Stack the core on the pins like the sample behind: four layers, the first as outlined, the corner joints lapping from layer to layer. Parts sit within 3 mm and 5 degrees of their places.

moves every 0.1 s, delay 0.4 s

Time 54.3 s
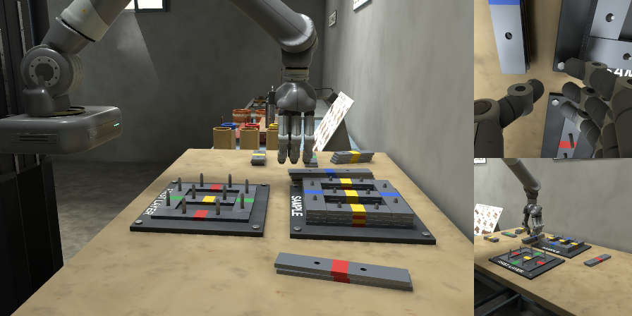C514 R540560509499600499496499400021t500477676i530521678m500521678r470521678e458441515

R517500511
R508501504
R502503501
R500503500
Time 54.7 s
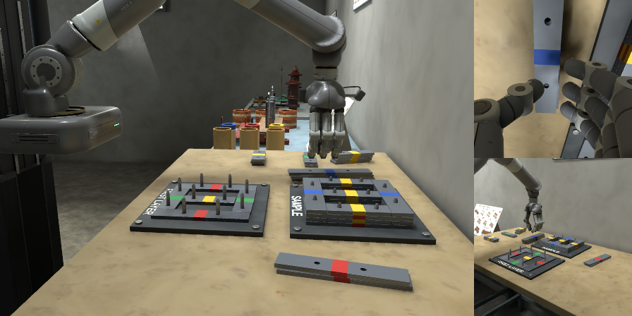C514 R558560521499600500499500400021t500477676i530521678m500521678r470521678e468453520

hold
hold
hold
R502503496
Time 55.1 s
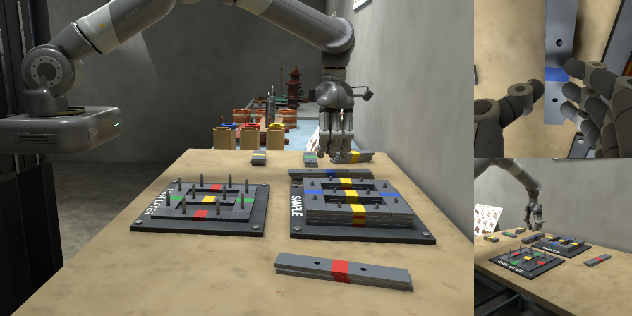C514 R561561523500600500499500400021t500477676i530521678m500521678r470521678e469455520

R504509493
R503517493
R502521496
R501518499
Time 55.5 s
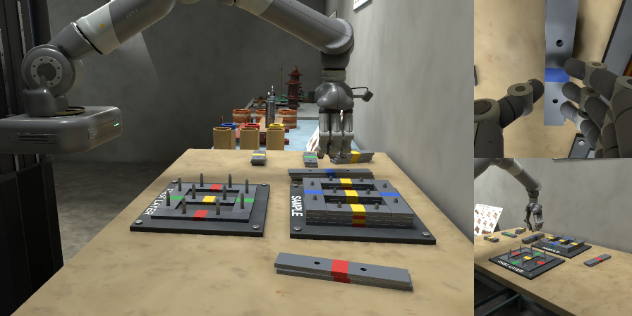C514 R561561522500600500499500400021t500477676i530521678m500521678r470521678e469456520

R500512500
R500505500
hold
hold
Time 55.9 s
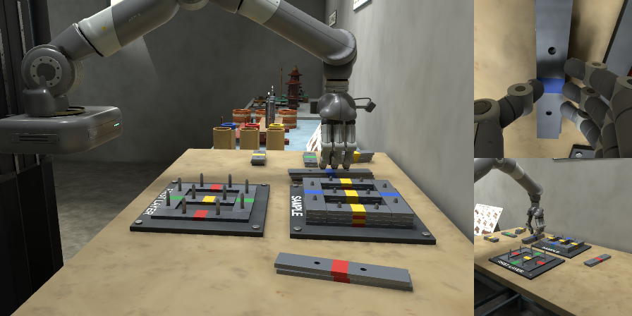C514 R563569520500600500499500400021t500477676i530521678m500521678r470521678e472460519

R500501500t500505500i500495500m500495500r500494500
hold
Ri500495500m500495500r500494500
Rt500501500i500494500m500495500r500493500
Ri500499499m500499499r500493499
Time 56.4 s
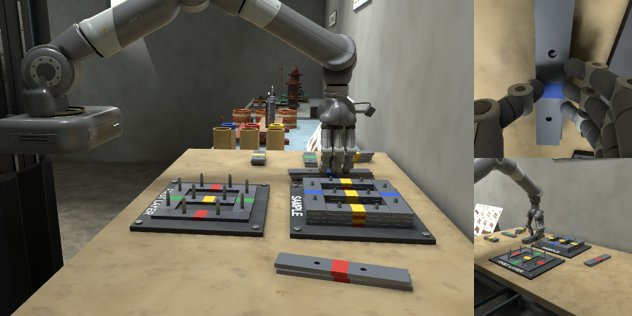C514 R562570520500600500499500400021t500477676i530521678m500521678r470521678e472460519

Rt500502499i500498499m500498499r500498499
Rt500511496i500495498m500495498r500495497
Rt500518493i500491497m500491497r500491496
Rt500524490i500487496m500488496r500487495
Rt500523490i500487495
hold
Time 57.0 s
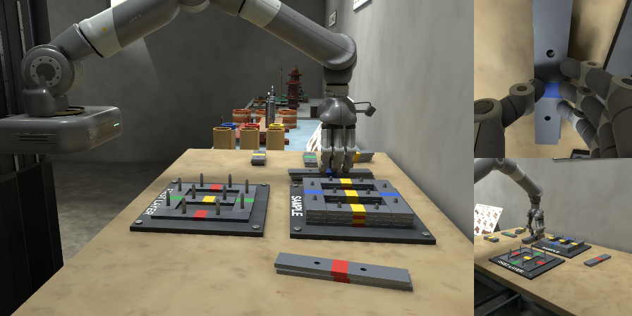C514 R563570520500600500499500400015t500479676i530517678m500517678r470517679e472461519

hold
R500496501
R499488501
R498476500
R495468497500502500500
R485474493500507500500
R475485488500512500500
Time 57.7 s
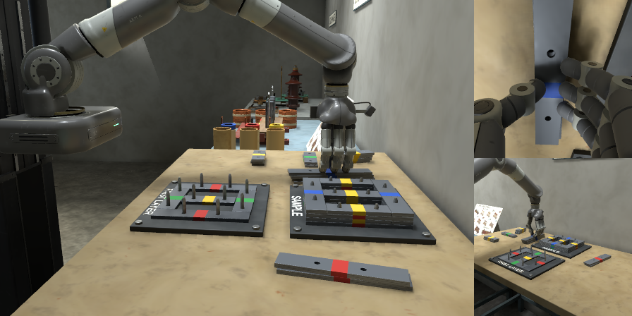C514 R562570520500600500499500400015t500479676i530517679m500517679r470517679e472459519

R462493482500518500500
R452496477500523501500e471466493
R446497475501526501500
R444498473501527500500
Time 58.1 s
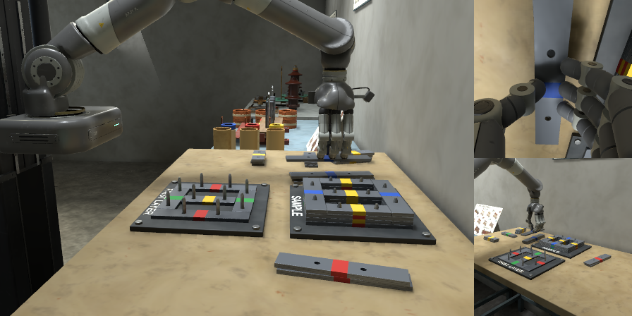C514 R558560518500600500492500400015t500479676i530517679m500517679r470517679e465450519

R443498473500527501500
R443498474500527501500
R443498474500527501500
R443498473500527502500
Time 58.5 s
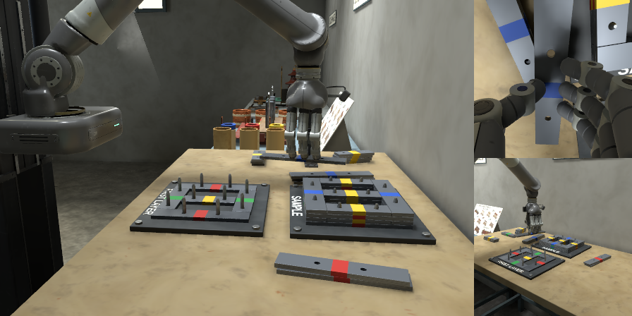C514 R536559508501600500457501410015t500479676i530517679m500517679r470517679e451434516

R443498473500527502500
R443498473500527501500
R443498473500527501500
R444498474500527501500
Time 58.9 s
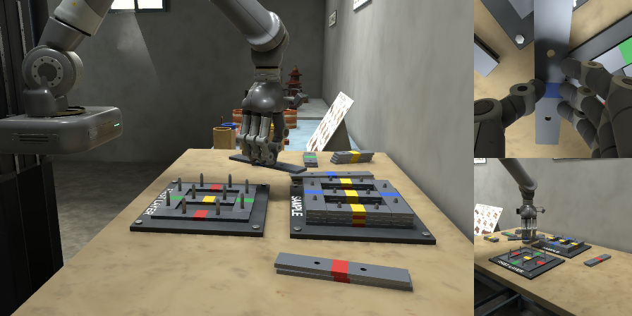C514 R511559497501600500423501436015t500479676i530517679m500517679r470517679e435424515

R447499475500526501500
R450498476500524501500
R460498480500519502500
R471499486500514502500
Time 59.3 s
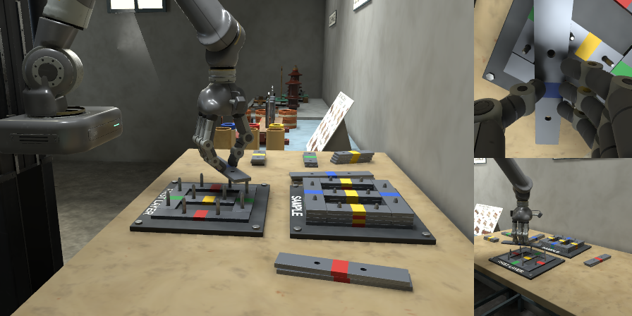C514 R485559485501600500404501473015t500479676i530517679m500517679r470517679e420417511

R484502492499508501500
R493504496499503501500
R498503498
hold
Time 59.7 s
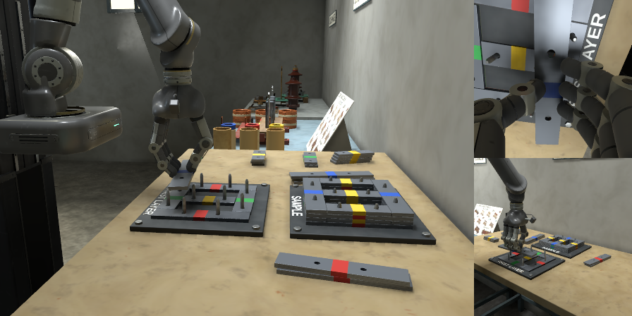C514 R464559476501600501400501507015t500479676i530517679m500517679r470517679e409414508

hold
hold
R500500500
R501502500
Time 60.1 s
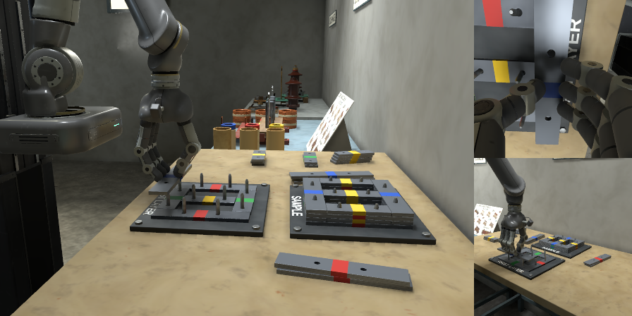C514 R461560475500600500401500512015t500479676i530517679m500517679r470517679e410414508

R501504500
R500506499
R499508500
R499510500
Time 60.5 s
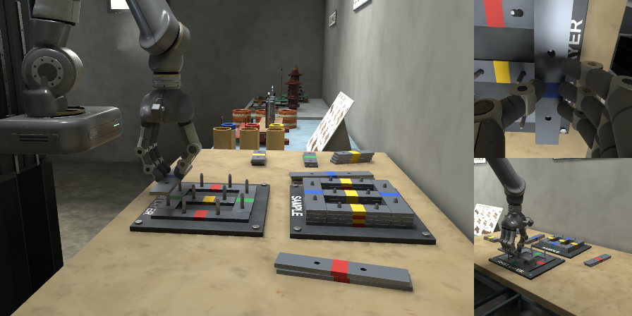C514 R461561475499600500401499512015t500479676i530517679m500517679r470517679e411414508

R500512500
R499513500
R499511500
R499509500
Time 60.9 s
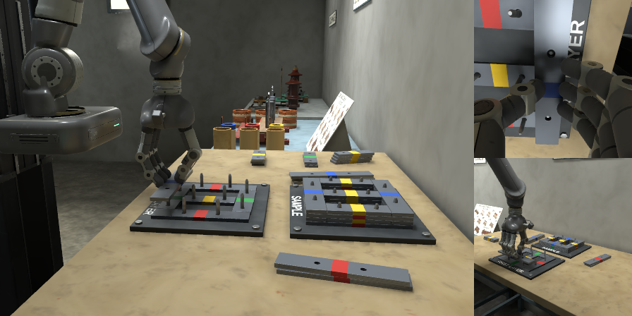C514 R462565474499600500401499512015t500479676i530517679m500517679r470517679e416416508

R499504500500500499500
hold
hold
R500502500i500488495m500488495
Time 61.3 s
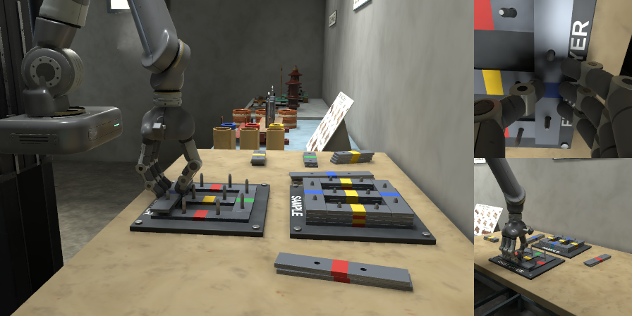C514 R461571474499600500401499512015t500479676i530517679m500517679r470517679e422418508

R500501500t500518492i500491496m500492496r500491496
Rt500507497i500498498m500499498r500498498
R500499500t500499499i500503499m500503499r500503499
R499494501t500498500i500504500m500504500r500504500
R499486501r500504500
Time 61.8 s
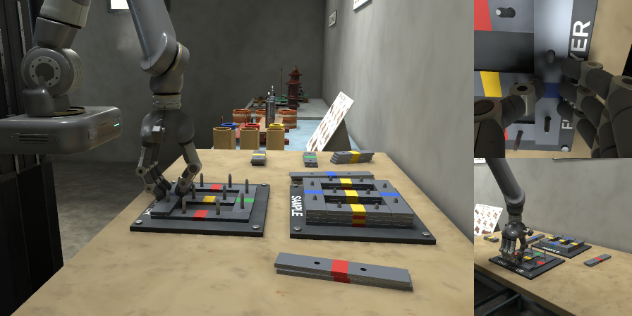C514 R461571474500600500401500512015t500479676i530517679m500517679r470517679e422418508

R500478500t500498500r500502500
R503475501500499500500t500499500
R510481505500495501500
R520490509500491501500
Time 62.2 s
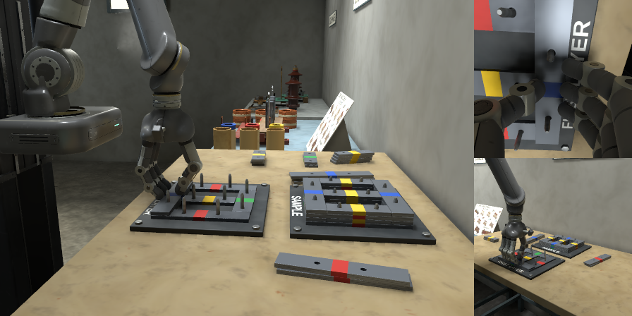C514 R461569475500600500401500512018t500478676i530520678m500520678r470520678e418416508

R533497515500485500500
R542499519500480500500
R549500523500476500500
R554500525501474500500
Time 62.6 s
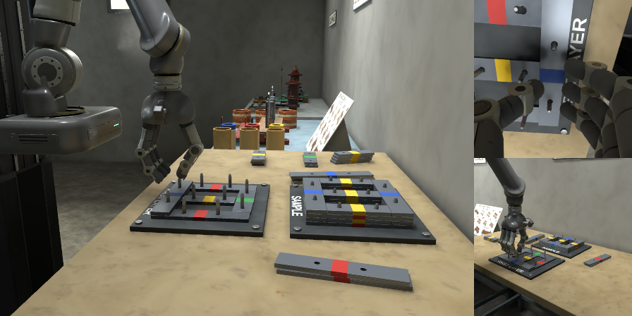C514 R464560476500600500400500507021t500477676i530521678m500521678r470521678e412415509

R556500526501473500500
R556500526500473499500
R555500526500474499500
R555500526501474499500
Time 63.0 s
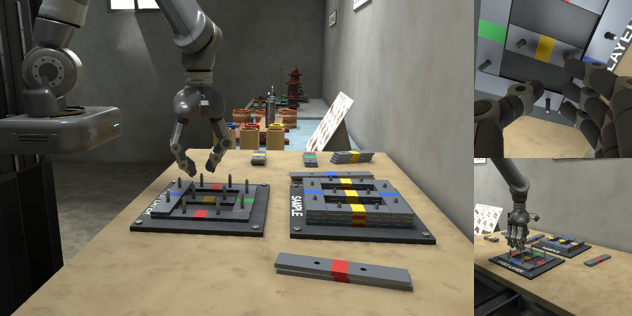C514 R484560485499600500403499475021t500477676i530521678m500521678r470521678e425419513

R556500525501473499500
R556500525500473499500
R555499526500474499500
R555500526501474499500
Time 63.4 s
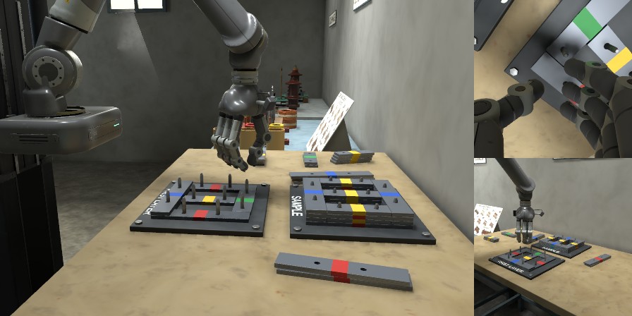C514 R509560496499600500422499438021t500477676i530521678m500521678r470521678e440427517

R555500525501474499500
R554500524500474499500
R547500522500477499500
R538501518501482499500
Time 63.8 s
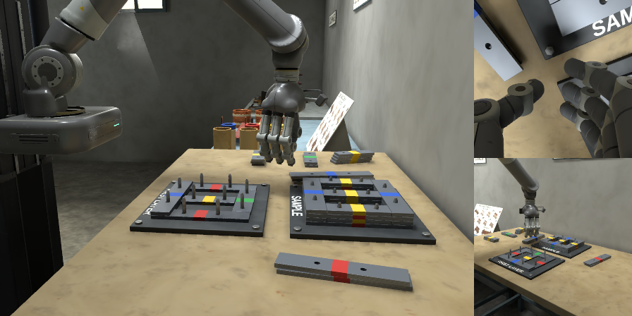C514 R534560507499600500453499412021t500477676i530521678m500521678r470521678e455438518

R526504511501488498500
R516508506500492499500
R507510503
R502511501
